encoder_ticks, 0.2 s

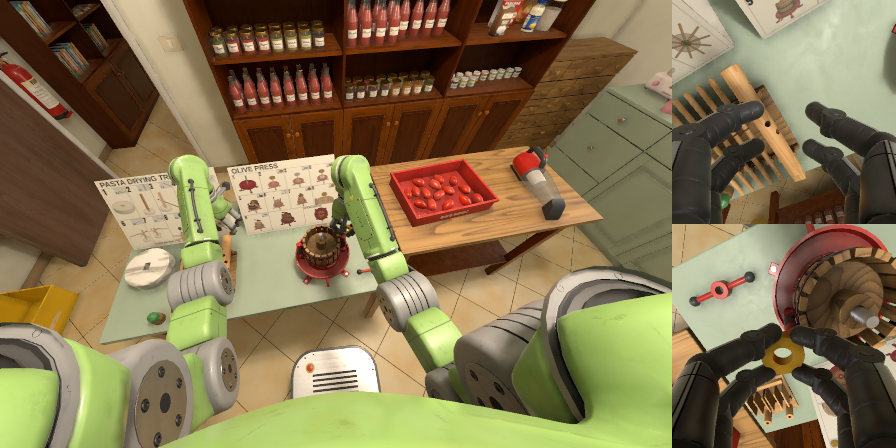R joints -16 -10 71 52 119 149 61, 500 -80 235, 1 0 -100, 27 96 0, 5, tips 21 -9 144, 18 13 145, -18 14 146, -18 -15 146. L joints 15 11 54 42 50 -135 102, 568 328 208, 0 0 -100, -40 -92 0, 34, tips 19 25 146, 18 -25 147, -18 -25 146, -18 25 146. Torso joints 828. Base. Head -5 56. Camera 105 -6 862, 55 -5 -83, -10 -100 0
1867,1940,2857,2639,3404,3738,2740,5,21,-9,144,18,13,145,-18,14,146,-18,-15,146,2219,2173,2660,2521,2621,511,3204,34,19,25,146,18,-25,147,-18,-25,146,-18,25,146,828,0,0,2048,1986,2686

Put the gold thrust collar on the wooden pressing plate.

1799,2013,2854,2578,3373,3775,2833,0,19,5,136,18,-14,130,-18,-15,130,-18,16,130,2219,2174,2656,2525,2622,510,3205,34,19,25,146,18,-24,146,-18,-25,146,-18,25,146,828,0,0,2048,1988,2686
